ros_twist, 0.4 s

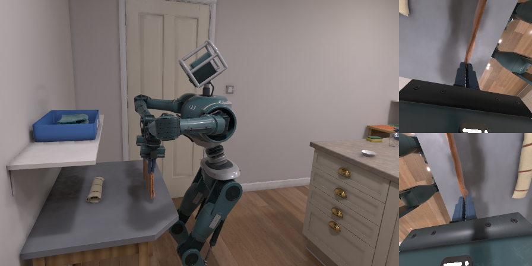R 327 -96 925, 8 1 -100, 100 1 8, 4. L 328 98 927, 8 0 -100, -100 -1 -8, 4. Base. Camera 515 1330 1426, -32 -92 -24, -95 32 4

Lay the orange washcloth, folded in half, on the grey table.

right_twist: {linear: {x: 0.021, y: 0.000, z: -0.055}, angular: {x: -0.01, y: 0.23, z: 0.00}}
right_gripper: {position: 0.004}
left_twist: {linear: {x: 0.018, y: 0.001, z: -0.058}, angular: {x: 0.00, y: 0.22, z: 0.00}}
left_gripper: {position: 0.004}
cmd_vel: {linear: {x: 0.000, y: 0.000}, angular: {z: 0.000}}
